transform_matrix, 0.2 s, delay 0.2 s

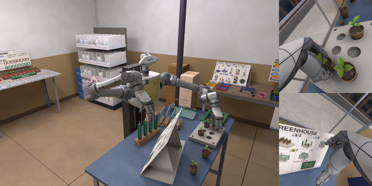R 520 -456 322, 0 0 -100, 98 -20 0, 104, tips 9 -10 133, 25 112 135, 6 113 135, -11 113 131. L 692 120 58, 0 -1 -100, -82 57 -1, 36, tips 14 -23 134, 26 -75 136, 7 -75 135, -11 -47 60. Base. Camera 1210 -1159 851, -68 63 -37, 69 73 -2
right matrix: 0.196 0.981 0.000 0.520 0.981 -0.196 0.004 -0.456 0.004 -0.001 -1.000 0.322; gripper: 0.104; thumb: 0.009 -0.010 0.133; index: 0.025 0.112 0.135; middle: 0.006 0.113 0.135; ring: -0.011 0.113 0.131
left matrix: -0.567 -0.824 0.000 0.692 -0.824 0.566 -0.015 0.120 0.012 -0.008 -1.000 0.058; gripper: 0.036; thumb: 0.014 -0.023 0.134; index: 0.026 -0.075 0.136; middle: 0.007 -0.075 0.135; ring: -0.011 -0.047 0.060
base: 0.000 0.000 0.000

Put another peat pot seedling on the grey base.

right matrix: 0.196 0.981 0.000 0.520 0.981 -0.196 0.004 -0.455 0.004 -0.001 -1.000 0.322; middle: 0.007 0.113 0.135
left matrix: -0.567 -0.824 0.000 0.692 -0.824 0.566 -0.014 0.120 0.012 -0.008 -1.000 0.059; gripper: 0.038; thumb: 0.014 -0.022 0.134; index: 0.026 -0.076 0.136; middle: 0.007 -0.076 0.135
